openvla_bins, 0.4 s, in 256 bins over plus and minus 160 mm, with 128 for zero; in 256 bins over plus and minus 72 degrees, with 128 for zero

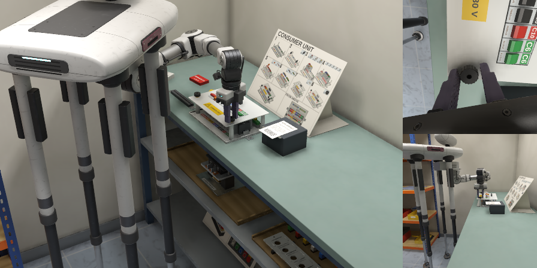R 107 -61 2070, 3 87 50, 67 -39 63, 31. Base. Camera 1077, -3 -87 -50

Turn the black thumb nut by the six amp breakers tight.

128 128 128 126 80 101 71 128 128 128
